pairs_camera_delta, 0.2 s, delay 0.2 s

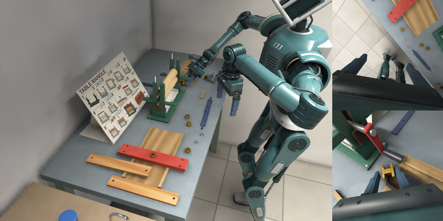R 118 -177 1761, -65 73 20, -40 -56 72, 43. L 229 -26 1102, -1 80 60, -27 -58 76, 110. Base. Camera 952, 0 -80 -61

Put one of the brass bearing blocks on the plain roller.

R: position x=-6 y=+5 z=+3 rotation rx=+0.1 ry=+0.1 rz=+0.6 | L: position x=+0 y=+0 z=+0 | base forward=+0 left=+0 turn_left=+0.0
